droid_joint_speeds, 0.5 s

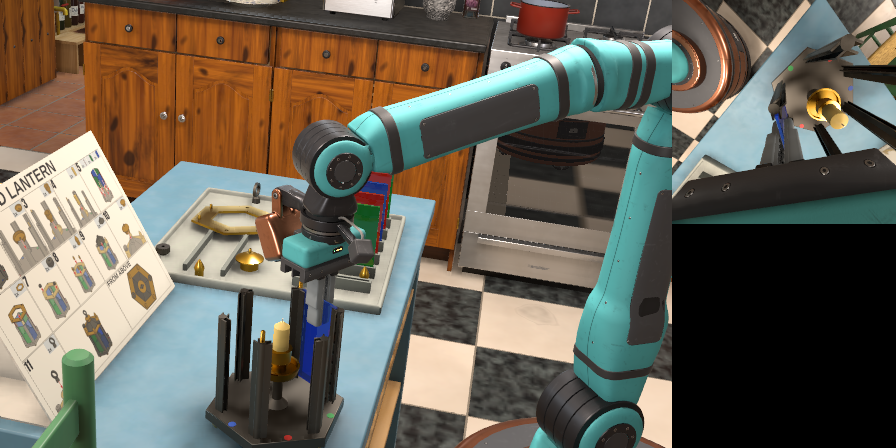R joints -10 -7 113 0 74 66, 563 91 144, 0 0 -100, 83 56 0, 4. Camera 789 1118 731, -21 -89 -39, -98 19 8

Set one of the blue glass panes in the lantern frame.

[0.00, 0.00, 0.00, 0.00, 0.00, 0.00, 0.87]
